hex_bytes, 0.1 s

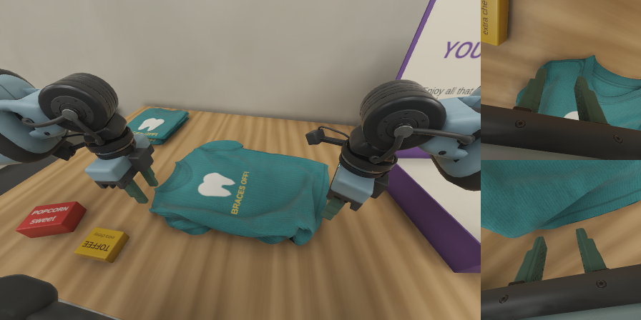R 195 302 191, -1 100 0, 59 0 81, 40. L -219 304 232, 6 100 -1, 9 0 100, 38. Base. Head 12 42. Camera 362, 0 67 74, 100 0 0

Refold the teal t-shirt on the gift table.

7FF8018397FF8017D2A9F8038228337FE81C7D1A9E800800800800800
